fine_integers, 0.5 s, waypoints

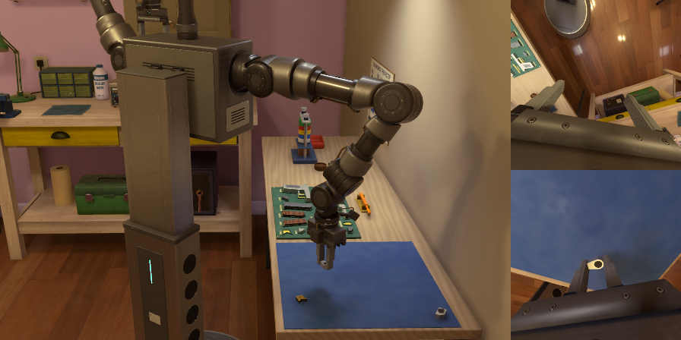R 23 -485 67, 0 0 -100, -38 -92 0, 26. L 365 429 578, 0 0 -100, 0 100 0, 110. Base. Camera -1204 -1049 863, 78 51 -36, 54 -84 0
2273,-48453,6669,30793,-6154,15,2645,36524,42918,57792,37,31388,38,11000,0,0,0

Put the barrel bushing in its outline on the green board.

22493,-43478,6709,31340,2119,40,1946,36572,42924,57774,38,31392,28,11000,-1,-5,-2
